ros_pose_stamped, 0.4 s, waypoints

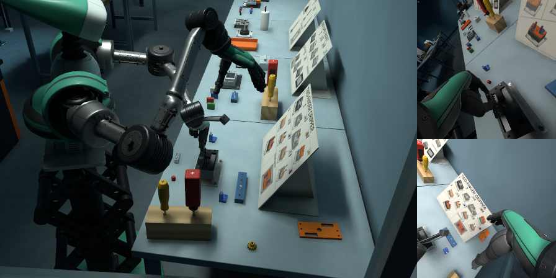R 450 -297 421, 0 0 -100, 100 1 0, 96, tips 15 -12 123, 21 106 124, 4 106 125, -13 107 122, -28 104 102. L 408 -91 100, 0 0 -100, -45 -89 0, 8, tips 15 -31 124, 15 -65 125, 7 -43 69, -10 -40 61, -20 -38 54. Base. Camera 111 -1187 883, 23 80 -55, 96 -28 0
right_pose: {position: {x: 0.4497, y: -0.2971, z: 0.4207}, orientation: {x: -0.704, y: -0.710, z: 0.000, w: 0.000}}
right_gripper: {position: 0.0960}
right_thumb: {thumb_x: 0.0150, thumb_y: -0.0120, thumb_z: 0.1231}
right_index: {index_x: 0.0211, index_y: 0.1057, index_z: 0.1242}
right_middle: {middle_x: 0.0039, middle_y: 0.1063, middle_z: 0.1253}
right_ring: {ring_x: -0.0125, ring_y: 0.1067, ring_z: 0.1216}
right_little: {little_x: -0.0281, little_y: 0.1044, little_z: 0.1022}
left_pose: {position: {x: 0.4083, y: -0.0909, z: 0.0999}, orientation: {x: -0.973, y: 0.230, z: 0.001, w: 0.000}}
left_gripper: {position: 0.0081}
left_thumb: {thumb_x: 0.0153, thumb_y: -0.0310, thumb_z: 0.1239}
left_index: {index_x: 0.0149, index_y: -0.0647, index_z: 0.1255}
left_middle: {middle_x: 0.0066, middle_y: -0.0435, middle_z: 0.0685}
left_ring: {ring_x: -0.0096, ring_y: -0.0400, ring_z: 0.0608}
left_little: {little_x: -0.0203, little_y: -0.0382, little_z: 0.0544}
base: {forward: 0.0000, left: 0.0000, turn_left: 0.000}

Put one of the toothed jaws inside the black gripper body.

right_pose: {position: {x: 0.4496, y: -0.2969, z: 0.4203}, orientation: {x: -0.707, y: -0.707, z: 0.000, w: 0.000}}
left_pose: {position: {x: 0.4065, y: -0.0894, z: 0.0970}, orientation: {x: -0.971, y: 0.229, z: -0.057, w: -0.021}}
left_gripper: {position: 0.0000}
left_thumb: {thumb_x: 0.0162, thumb_y: -0.0444, thumb_z: 0.1200}
left_index: {index_x: 0.0168, index_y: -0.0495, index_z: 0.1205}
left_middle: {middle_x: 0.0065, middle_y: -0.0435, middle_z: 0.0687}
left_ring: {ring_x: -0.0098, ring_y: -0.0403, ring_z: 0.0614}
left_little: {little_x: -0.0196, little_y: -0.0381, little_z: 0.0542}
base: {forward: 0.0002, left: -0.0001, turn_left: 0.001}
